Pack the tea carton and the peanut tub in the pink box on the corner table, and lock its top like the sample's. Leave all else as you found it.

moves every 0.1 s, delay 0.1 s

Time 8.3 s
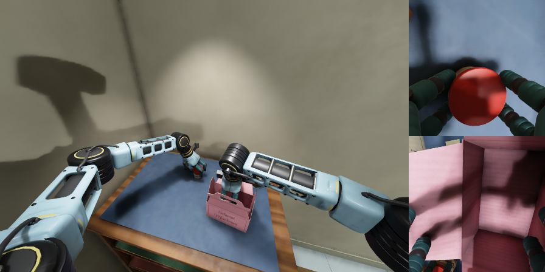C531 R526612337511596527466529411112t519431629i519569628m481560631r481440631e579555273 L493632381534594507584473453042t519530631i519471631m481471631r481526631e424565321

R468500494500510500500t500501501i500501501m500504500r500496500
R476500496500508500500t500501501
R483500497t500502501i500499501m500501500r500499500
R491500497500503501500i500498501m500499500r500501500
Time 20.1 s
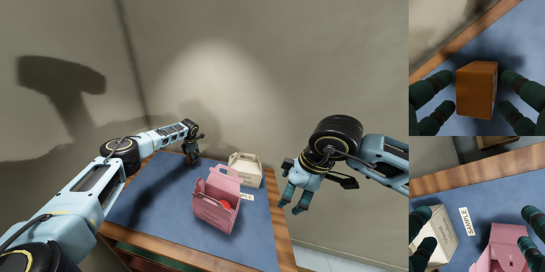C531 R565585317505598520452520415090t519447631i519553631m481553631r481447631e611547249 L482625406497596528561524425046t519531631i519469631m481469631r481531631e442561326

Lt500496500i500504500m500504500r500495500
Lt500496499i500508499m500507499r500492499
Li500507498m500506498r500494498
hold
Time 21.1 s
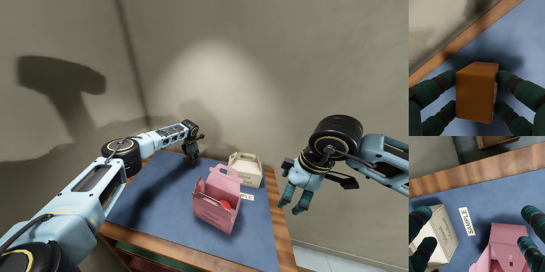C531 R565585317505598520452520415090t519447631i519553631m481553631r481447631e611547249 L482625406497596528561524425035t519526630i519475631m481475630r481526631e443562327

L501457487
L502444484500499500500
L501431486500497500500
L501422489500494500500
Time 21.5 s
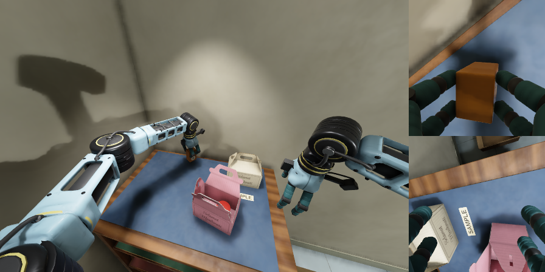C531 R565586317505598520452520415090t519447631i519553631m481553631r481447631e611547249 L483611402497596529562524425035t519526630i519475631m481475630r481526631e437555326

L502415492500492500500e509465499
L504413488500491500500
L511424470500490500500
L519440449500489500500
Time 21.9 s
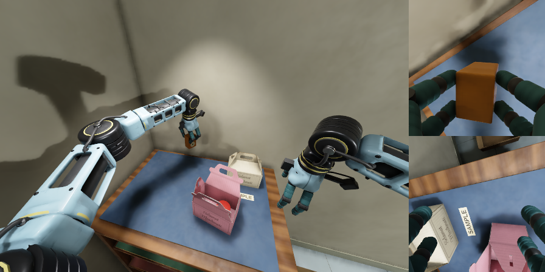C532 R565585317505598520452520415090t519447631i519553631m481553631r481447631e611547248 L483587400495596528568524431035t519526630i519475631m481475630r481526631e438546325

L526463429499489500500
L530480419499490501500
L532491414499490501500e492492496
L533496412499490501500
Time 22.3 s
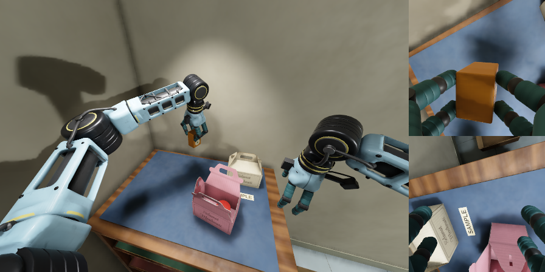C531 R565585317505598520452520415090t519447631i519553631m481553631r481447631e611547249 L491574379492596528575525439035t519526630i519475631m481475630r481526631e434541324

L533497411499490500500e506487498
L533497412499490500500e513482498
L530497417499491500500e517474496
L527498426498492500500e520470494
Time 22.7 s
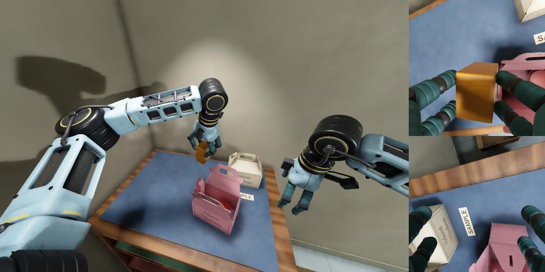C531 R565585317505598520452520415090t519447631i519553631m481553631r481447631e611547249 L502574352489595528581525448035t519526630i519475631m481475630r481526631e433537323

L520498442498494500500e518471492
L514499458498495500500e515479494
L508499475
hold
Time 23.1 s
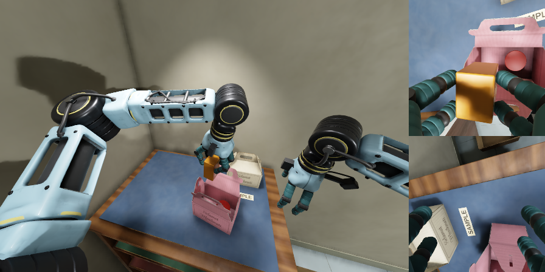C531 R565585317505598520452520415090t519447631i519553631m481553631r481447631e611547249 L508573334487596526585525453035t519526630i519475631m481475630r481526631e439528321

hold
hold
hold
L500509499
L499522500
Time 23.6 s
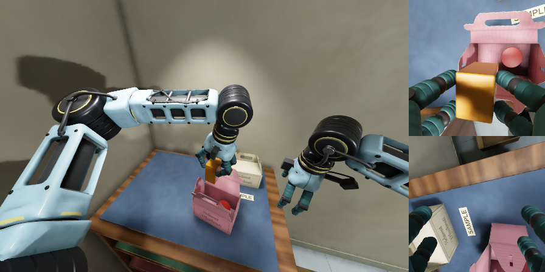C531 R565586317505598520452520415090t519447631i519553631m481553631r481447631e611547249 L509573332487596525585524453035t519526630i519475631m481475630r481526631e440527320

L498537501
L498547502
L497553502
L497556502e500521507
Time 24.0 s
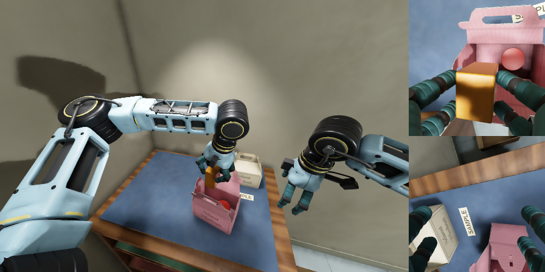C531 R565586317505598520452520415090t519447631i519553631m481553631r481447631e611547249 L508583333486596525585524453035t519526630i519475631m481475630r481526631e440531322

L497557502e501519506
L497556502
L497555501
L497552501
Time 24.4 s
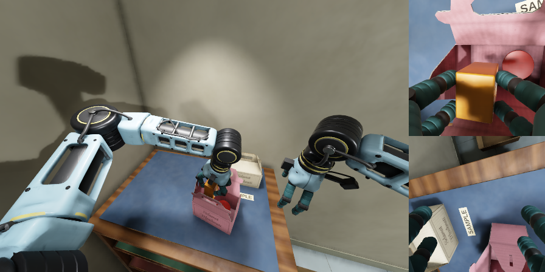C531 R565585317505598520452520415090t519447631i519553631m481553631r481447631e611547249 L508602334486596525585524453035t519526630i519475631m481475630r481526631e440537324

L498545501
L498536501
L499528501
L499523500
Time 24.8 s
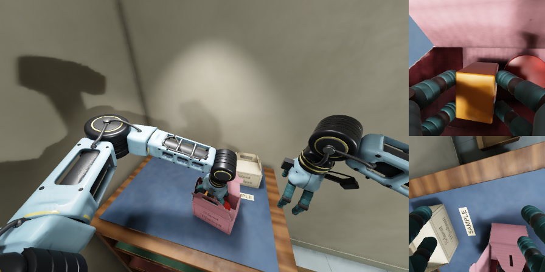C531 R565585317505598520452520415090t519447631i519553631m481553631r481447631e611547249 L507617334486596525585524453035t519526630i519475631m481475630r481526631e441544326

L499518500
L499513500i500504499m500503500r500496499
L499506499t500499500i500501500m500501500r500499500
Lt500501500i500499500m500499500r500501500
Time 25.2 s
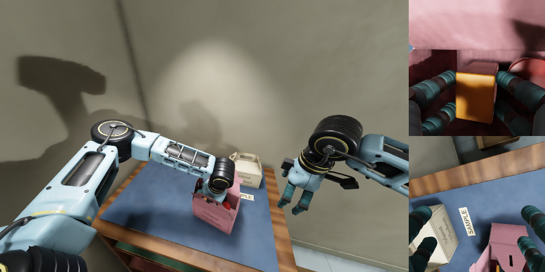C531 R565585317505598520452520415090t519447631i519553631m481553631r481447631e611547249 L507624335486596525585524453035t519526630i519475631m481475630r481526631e442548326

Lt500503500i500497500m500497500r500503500
L500498499t500504500i500496500m500496500r500503500
Li500497500m500497500
hold
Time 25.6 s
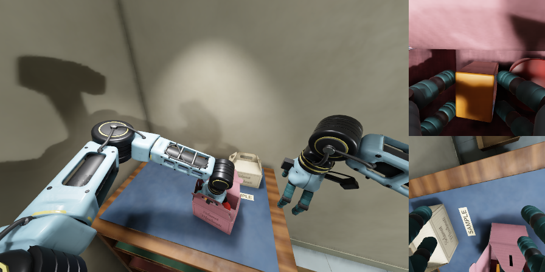C531 R565585317505598520452520415090t519447631i519553631m481553631r481447631e611547249 L507625335487596525585524453040t519528630i519472631m481472631r481528631e442548326

hold
L500489498t500501500
L500478498e499488498
L501467497i500499500r500501500
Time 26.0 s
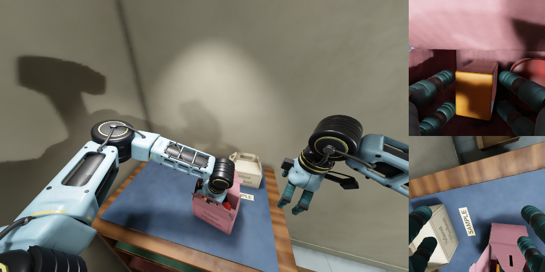C531 R565585317505598520452520415090t519447631i519553631m481553631r481447631e611547249 L507623335487596525585524453043t519530630i519470631m481471631r481529631e442548326

L501462497m500499500
L501458496
R499499500 L502454496i500499500m500498500r500501500
R493494501499500500500 L502446496
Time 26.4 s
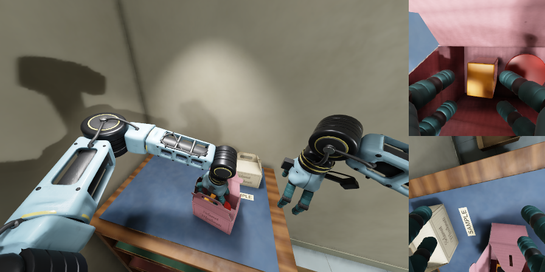C531 R565585317505598520452520415090t519447631i519553631m481553631r481447631e611547249 L507611334487596525585524453044t519530630i519470631m481470631r481530631e440542325

R484488503498500500500 L502437496i500500501m500500501r500500501e498474493
R471480505496500501500 L500431497499500499500t500497500i500506500m500506500r500494500e495472491
R458475508495500501500 L494429499497500496500i500503500m500503500r500497500
R444476511493500502500 L475438511490500488500t500497500i500505499m500505499r500495499
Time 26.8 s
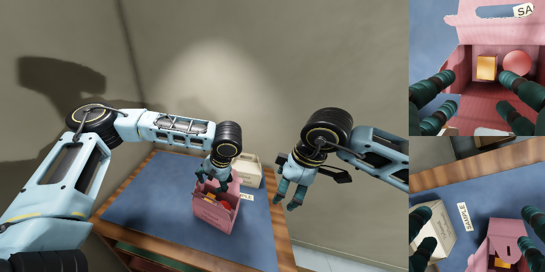C531 R560582318505598517452517414090t519447631i519553631m481553631r481447631e608545252 L508591333488596525585523453041t519529630i519472631m481472631r481528631e439535323

R434483514492499502500 L454452523482500480500t500500501i500499500m500499500r500501500
R428495516492499502500 L436477535475501472500i500499500m500499500r500501500
R427508515492499502500 L429502539472501467500
R436519513493500502500 L438526534473501468500
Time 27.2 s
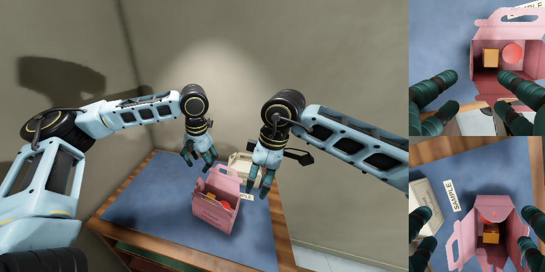C531 R537577324503600507452507413090t519447631i519553631m481553631r481447631e588541267 L492578342514599501586488451039t519528631i519473631m481473631r481527631e414540315

R449524510494500502500 L452540526477501471500
R465522506496500502500 L469540517483501478500
R478517504497500502500 L481531510488500485500
R488510501 L489518505
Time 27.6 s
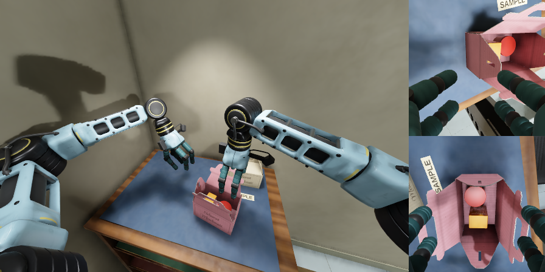C532 R523584326501600501452501412090t519447631i519553631m481553631r481447631e578543272 L481588348540590480578455456040t519528631i519472631m481472631r481528631e404550309

hold
L498503500499500499500
hold
hold
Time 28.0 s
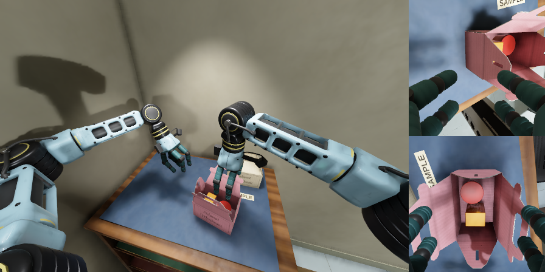C531 R521586327500600500452500412090t519447631i519553631m481553631r481447631e574544273 L478592349544587476576450459040t519528631i519472631m481472631r481528631e402552307

R501500499
L501499498
hold
R501500499
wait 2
Rt500498500i500503500m500502500r500497500
Rt500487497i500514497m500513498r500486497
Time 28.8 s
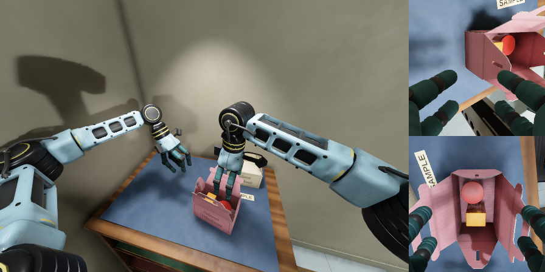C531 R521586327500600500452500412090t519447631i519553631m481553631r481447631e574544273 L479592349544587476576450459040t519528631i519472631m481472631r481528631e402552307

Rt500473491i500526492m500528491r500474492
Rt500467486i500535484m500532487r500465484
Rt500474486m500529484
hold
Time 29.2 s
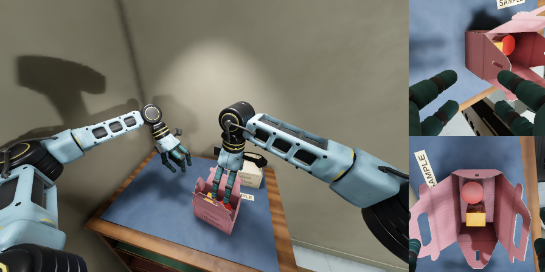C531 R521586327500600500452500412112t519421624i519576625m481576625r481424625e574544273 L479592349544587476576450459040t519528631i519472631m481472631r481528631e402552307

Rt500493494i500509494r500491493
Ri500505496m500504497
Rm500503498
R502503501498500501500
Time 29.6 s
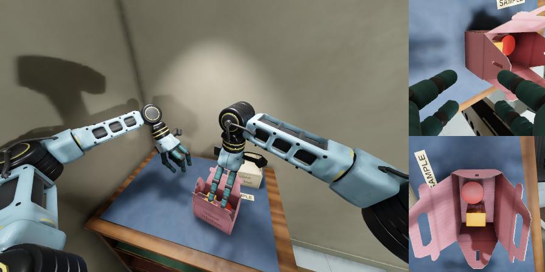C531 R521586327500600500452500412112t519406614i519593614m481593614r481407614e574544273 L479592349544587476576450459040t519528631i519472631m481472631r481528631e402552307

R504508505494500504500
R506515509490500506500
R507519510488500507500
R506522508489500506500
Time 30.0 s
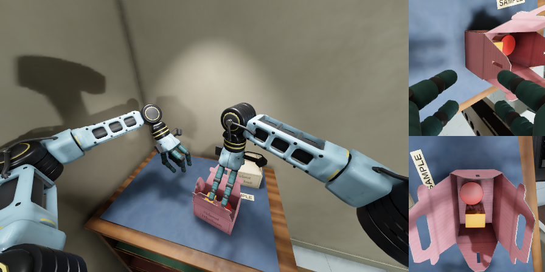C531 R522589329496600493452492413112t519406613i519595613m481595613r481406613e571547275 L479592349544587476576450459040t519528631i519472631m481472631r481528631e402552307

R504523504
R500519497
R496511490
R494506486501500500500
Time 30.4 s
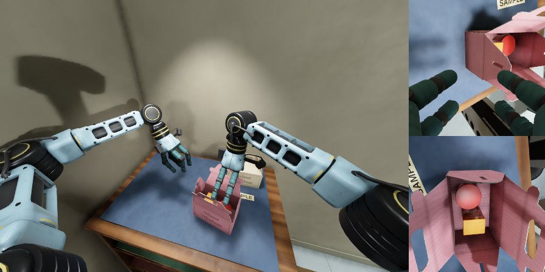C532 R523595330492598485453483414112t519406613i519595613m481595613r481406613e569550275 L479592349544587476576450459040t519528631i519472631m481472631r481528631e402552307

R494505485503500499500
R495508488505500497500
R498509493509500495500
R500509497510500494500
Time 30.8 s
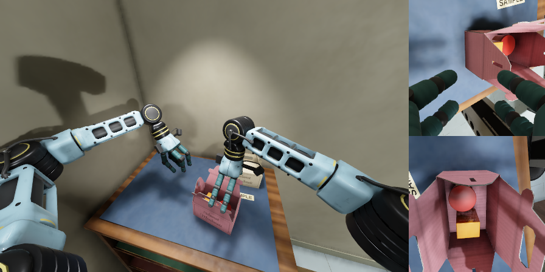C531 R521598327494599489452487413112t519406613i519595613m481595613r481405612e574551274 L479592349544587476576450459040t519528631i519472631m481472631r481528631e402552307

R501508499510500495500r500501501
R501506499508500496500t500501500i500499501m500498501r500502502
R501504499t500503503i500494505m500494505r500507506
R501503499t500503503m500494505
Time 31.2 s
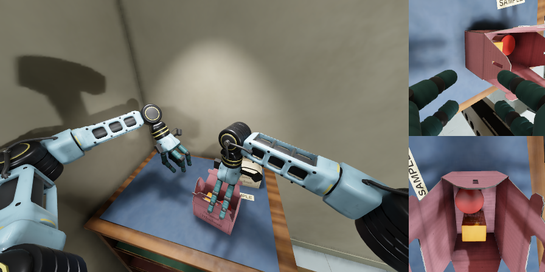C531 R521600327499600499452498412112t519406613i519594613m481595613r481405612e576551274 L479592349544587476576450459040t519528631i519472631m481472631r481528631e402552307

R501503499t500503503i500494505m500494505r500507506
Rr500505504
R500502499
Ri500498501
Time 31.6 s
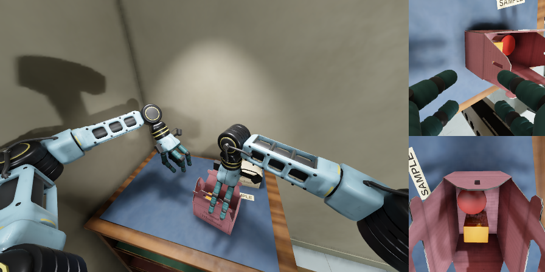C531 R521601327500600500452500412112t519410617i519588619m481588618r481411618e576551274 L479592349544587476576450459040t519528631i519472631m481472631r481528631e402552307

R500502498m500498502r500502502
Rt500501500m500498501
R501502498
Rt500501501i500499501m500498501r500502502
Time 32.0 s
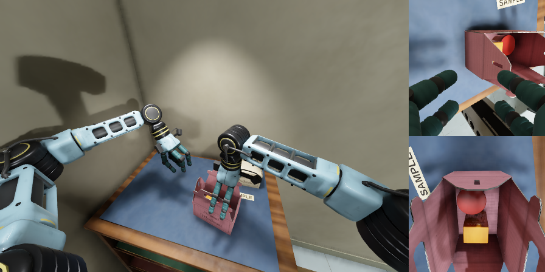C531 R521602327500600500452500412112t519411618i519586620m481587619r481413619e576551274 L479592349544587476576450459040t519528631i519472631m481472631r481528631e402552307

R501501499t500503502i500497502m500497502r500504502
R501501499r500504502
hold
R500502498t500502501i500497501m500497501r500503501
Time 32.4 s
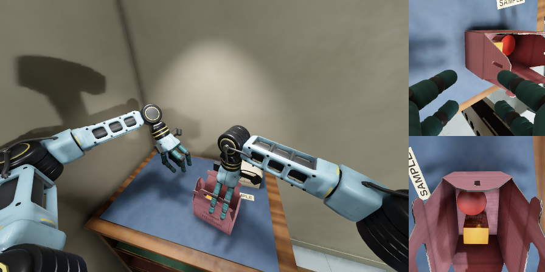C531 R521602327500600500452500412112t519414620i519584621m481584621r481416621e576552274 L479592349544587476576450459040t519528631i519472631m481472631r481528631e402552307

Rt500502502m500497502r500503502
R500502498t500503502i500497502m500496502r500503502
Rt500503501i500497501r500503502
R501502499i500498501
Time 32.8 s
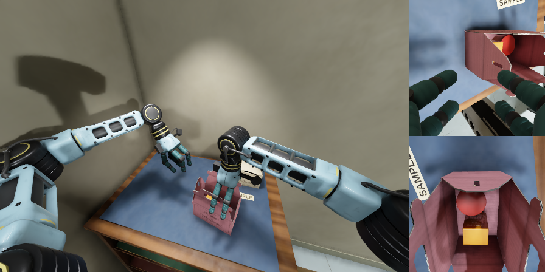C531 R521603327500600500452500412112t519416621i519581622m481582622r481418622e576552274 L479592349544587476576450459040t519528631i519472631m481472631r481528631e402552307

R501502499t500505502i500494503m500494503r500507503
R501502499t500505503i500494503m500493503r500508503
R501502499t500508504i500491504m500491504r500510504
R501503499t500506503m500492504r500507504
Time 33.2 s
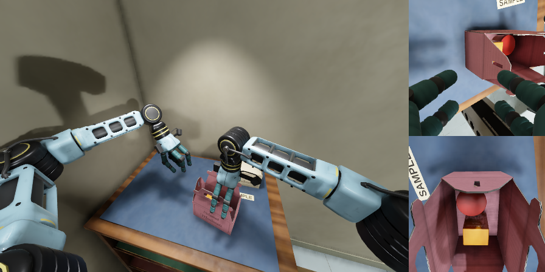C531 R521603327500600500452500412112t519422624i519575625m481576625r481425625e576552274 L479592349544587476576450459040t519528631i519472631m481472631r481528631e402552307

Ri500495502r500505503
Rt500502501m500496502r500504502
R500502498t500502502i500497502m500497502r500503502
R500502498t500504503i500495503m500495503r500505503 L502495498
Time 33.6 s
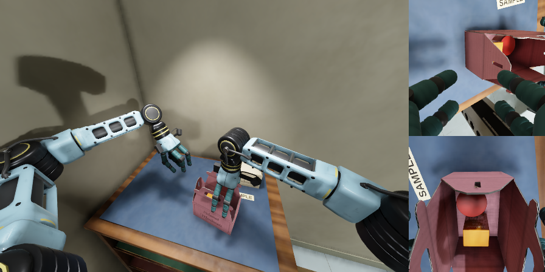C531 R521604327500600500452500412112t519428626i519569628m481570628r481430628e576552274 L479592349544587476576450459040t519528631i519472631m481472631r481528631e402552307

Rt500509505i500491505m500490505r500510505 L505488496
R501502499t500509504i500491504m500490504r500510504 L513482492
Rt500507504i500492504m500492504r500509504 L523481487e509490507
R501502499t500508502i500491502m500491502r500509502 L527492484
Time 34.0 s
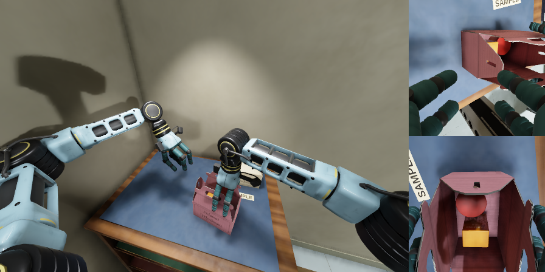C531 R521605327500600500452500412107t519437632i519560633m481560632r481440632e576553274 L482588348544587476576450459040t519528631i519472631m481472631r481528631e403551308

L525511486
R500501498 L518524489
R500501498t500502500i500497500m500497500r500503500 L511527492
Rt500502500i500498500m500497500r500503500 L506520495
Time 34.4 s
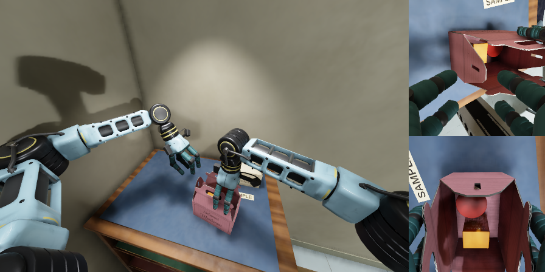C531 R521605327500600500452500412094t519443633i519553634m481554634r481446634e576553274 L488592344544587476576450459040t519528631i519472631m481472631r481528631e405550310

R500501499i500498500
Rt500502500i500498500m500498500r500502500
Rt500502500i500496500m500496500r500503500
Rt500503500i500495500m500495500r500505500
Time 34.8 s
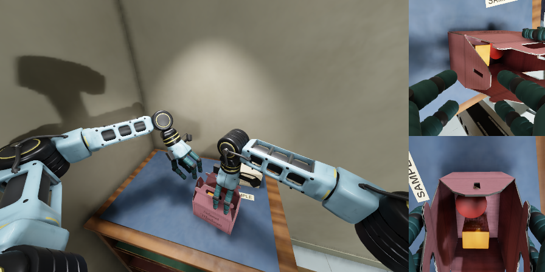C531 R521605327500600500452500412090t519446633i519552634m481552634r481448633e576553274 L489595344544587476576450459040t519528631i519472631m481472631r481528631e405551310

Rt500504500i500493500m500493500r500507500
Rt500505500i500492500m500492500r500509500
Rt500507500i500490500m500490500r500510500
Rt500508500i500489500m500489500r500511500
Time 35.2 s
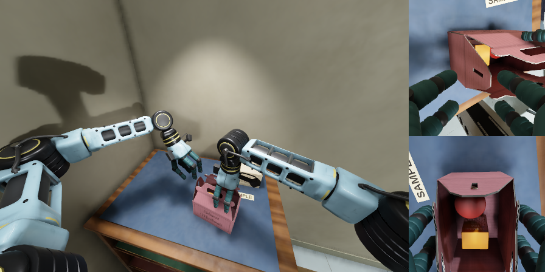C531 R521605327500600500452500412079t519451633i519545634m481546633r481454633e576553274 L489595344544587476576450459040t519528631i519472631m481472631r481528631e405551310

Rt500508499i500488499m500488499r500512499
Rt500509499i500487498m500487498r500514498
Rt500511498i500485497m500484497r500516497
Rt500516497i500482495m500480495r500521495
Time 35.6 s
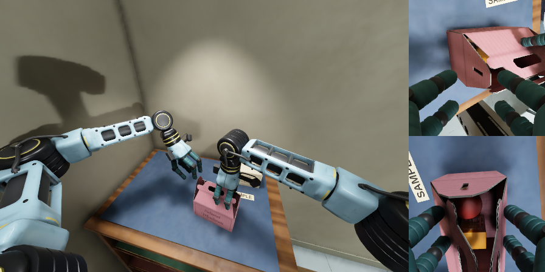C531 R521605327500600500452500412056t519461632i519533633m481535632r481464632e576553274 L489595344544587476576450459040t519528631i519472631m481472631r481528631e405551310

Rt500517497i500482495m500480495r500520495
Rt500511498i500490497m500488497r500512497
R501500498t500503500i500498500m500496499r500503500
R501501498m500497499
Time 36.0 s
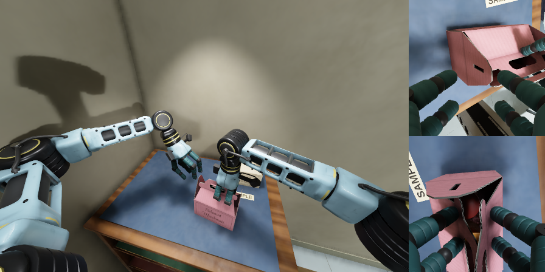C531 R521605327500600500452500412030t519475630i519521629m481523630r481478630e576553274 L489595344544587476576450459040t519528631i519472631m481472631r481528631e405551310

R501502498
R501503499
R501505499
R501506500i500498499m500495499
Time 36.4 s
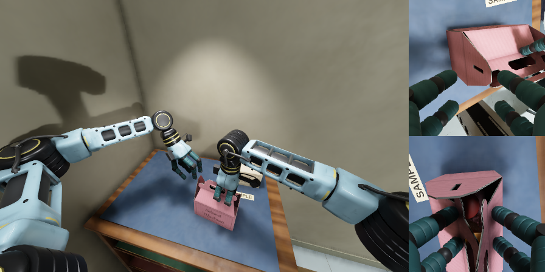C531 R521606327500600500452500412031t519474630i519522630m481525630r481477630e576553274 L489595344544587476576450459040t519528631i519472631m481472631r481528631e405551310

R501507499
R501508499
R501510499m500497500
R502510500
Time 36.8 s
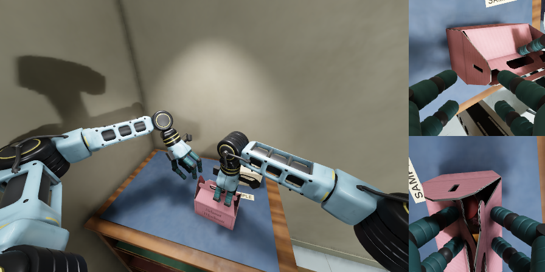C531 R521607327500600500452500412030t519475630i519521629m481523629r481478630e576554274 L489595344544587476576450459040t519528631i519472631m481472631r481528631e405551310

R502509500
R502508500
R502507500m500498500
R501507500
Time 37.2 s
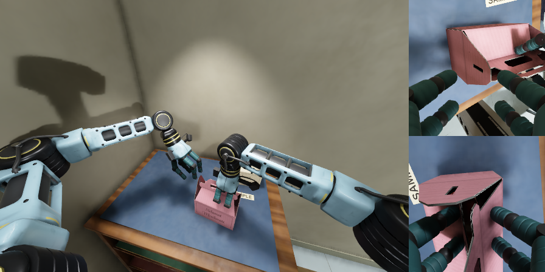C531 R521609327500600500452500412029t519476630i519521629m481523630r481479630e577555274 L489595344544587476576450459040t519528631i519472631m481472631r481528631e405551310

Ri500500501
R501504500
Ri500501500
Ri500501500m500499500r500499500
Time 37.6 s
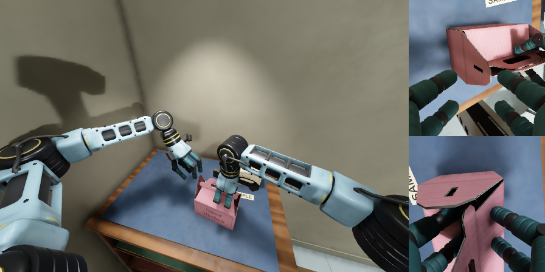C531 R521610327500600500452500412029t519476630i519521630m481523629r481479630e576555274 L489595344544587476576450459040t519528631i519472631m481472631r481528631e405551310

Rt500499500r500498500
Ri500501500
Rt499500500i500499500r500499500
Rt500501500m500497500r500501500 L501500499
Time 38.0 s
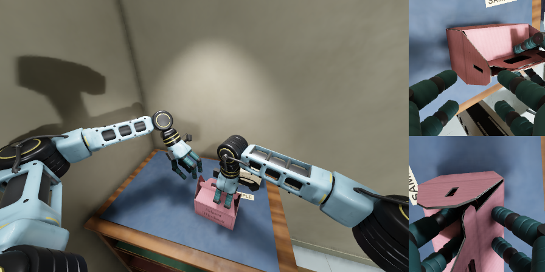C531 R521610327500600500452500412031t518475630i519522629m481523629r481478630e576555274 L489595344544587476576450459040t519528631i519472631m481472631r481528631e405551310

hold
L502500499
hold
hold
hold
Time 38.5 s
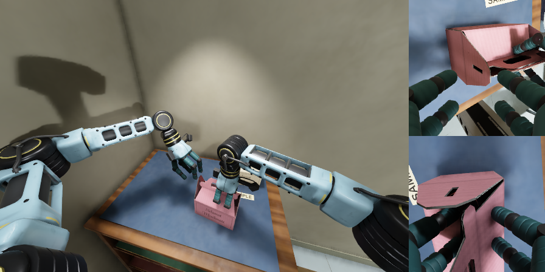C531 R521610327500600500452500412030t519476630i519522629m481523629r481478630e576555274 L490595344544587476576450459040t519528631i519472631m481472631r481528631e405551310

hold
R501502499502500499500
R501502500503500498500
R501502500505500498500
R502502500506500497500
R502502500507500497500
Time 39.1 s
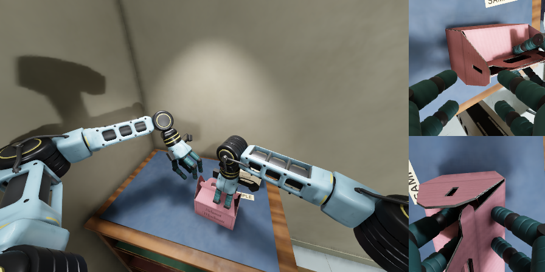C531 R521610327501600503452503412030t519476630i519522629m481523629r481478630e577555274 L490595344544587476576450459040t519528631i519472631m481472631r481528631e405551310

R502502501508501496500
R502502501508501496500
R502502501509500496500m500498500
R502502501509500496500m500499500
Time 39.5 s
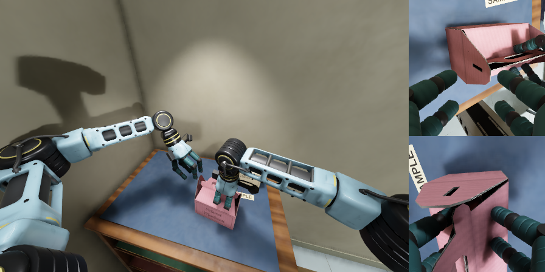C531 R521610328504599511452511413030t519476630i519522629m481523629r481479630e578554274 L490595344544587476576450459040t519528631i519472631m481472631r481528631e405551310

R501502500509500496500t500499500i500501500m500500501
R501503500508500496500r500499500
R501503501508500496500
R501503501507500496500t500501500i500499500m500498500r500501500
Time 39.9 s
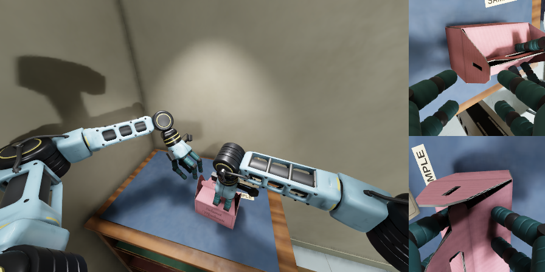C531 R521610328508598520453521414031t519475630i519522629m481523629r481478630e579553273 L490595344544587476576450458040t519528631i519472631m481472631r481528631e405551311

R501503501506501497500t500505500i500495500m500494500r500506499
R501503500504501497500t500506499i500494499m500492499r500507498
Rt500507499i500492499m500490499r500509498
Ri500492499
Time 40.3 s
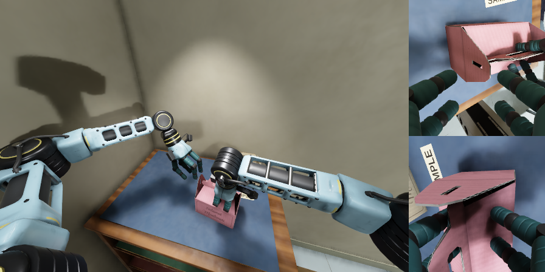C531 R522610329511596526453528416028t519477630i519521630m481522629r481479630e580552273 L490595344544587476576450459040t519528631i519472631m481472631r481528631e405551311

Rt500504499i500496499m500494499r500505499 L500499499
Rt500502500i500499500m500496500r500502500
Ri500501501m500498500r500501500
Rt500501500i500503501m500499500r500500501 L506501500502502499500
